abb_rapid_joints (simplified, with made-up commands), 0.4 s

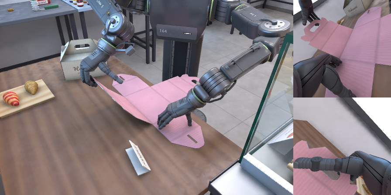R joints 118 21 -125 84 73 -75 102, 641 -157 145, 11 -9 -99, 79 -59 14, 35, tips 89 -14 59, 17 34 96, 4 35 94, -9 33 90, -18 36 83. L joints 90 36 -104 76 122 -46 -48, 591 106 12, 1 -3 -100, -28 96 -3, 81, tips 12 10 103, 18 -89 104, 3 -90 105, -11 -90 102, -24 -88 86. Torso joints 601. Base. Camera 1151 193 539, -76 -26 -60, -31 95 -1
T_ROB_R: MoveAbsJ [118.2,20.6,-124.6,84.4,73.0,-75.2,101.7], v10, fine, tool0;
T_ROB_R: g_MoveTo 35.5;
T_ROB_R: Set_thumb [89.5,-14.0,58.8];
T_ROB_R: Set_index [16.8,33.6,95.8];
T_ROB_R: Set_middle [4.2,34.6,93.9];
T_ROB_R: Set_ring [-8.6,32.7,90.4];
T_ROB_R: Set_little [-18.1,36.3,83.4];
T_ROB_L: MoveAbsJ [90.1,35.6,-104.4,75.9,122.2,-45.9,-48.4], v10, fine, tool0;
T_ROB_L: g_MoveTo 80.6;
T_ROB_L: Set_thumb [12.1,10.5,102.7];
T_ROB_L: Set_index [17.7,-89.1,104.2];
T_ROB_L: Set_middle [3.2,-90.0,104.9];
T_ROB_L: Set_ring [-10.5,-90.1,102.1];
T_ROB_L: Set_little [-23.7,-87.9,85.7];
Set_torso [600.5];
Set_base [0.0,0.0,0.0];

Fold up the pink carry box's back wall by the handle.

T_ROB_R: MoveAbsJ [122.4,19.8,-126.5,87.8,77.4,-75.1,103.3], v50, fine, tool0;
T_ROB_R: g_MoveTo 43.6;
T_ROB_R: Set_thumb [17.1,-7.7,104.1];
T_ROB_R: Set_index [17.8,48.1,104.8];
T_ROB_R: Set_middle [3.5,43.7,105.3];
T_ROB_R: Set_ring [-10.7,49.2,102.5];
T_ROB_R: Set_little [-23.1,45.3,91.4];
T_ROB_L: MoveAbsJ [89.5,35.2,-104.8,75.3,122.0,-45.7,-48.3], v10, fine, tool0;
T_ROB_L: g_MoveTo 72.3;
T_ROB_L: Set_thumb [14.6,6.4,103.7];
T_ROB_L: Set_middle [0.6,-88.2,105.8];
Set_base [-0.1,0.2,0.0];
